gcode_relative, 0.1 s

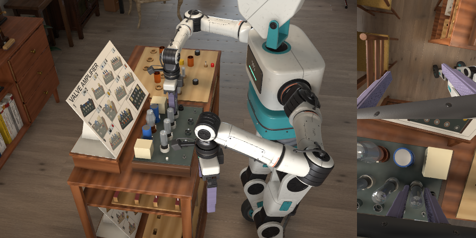R 440 -146 107, 0 0 -100, -30 -95 0, 38. L 400 441 248, 0 0 -100, 0 -100 0, 128. Base. Camera 546 1246 1233, -7 -76 -65, -99 12 -4

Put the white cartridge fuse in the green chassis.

T1 G91 G1 X0.0 Y0.0 Z11.0
